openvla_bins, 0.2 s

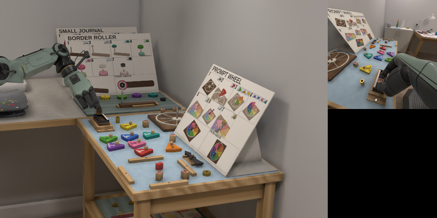R -258 -5 2123, 44 80 41, 31 29 -90, 2, tips 19 41 148, 22 70 150, 8 54 76, -14 52 68. Base. Camera 690, 4 -96 -29

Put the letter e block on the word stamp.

129 129 130 128 129 128 0 128 128 128 128 128 128 128 128 128 128 128 128 128 128 128
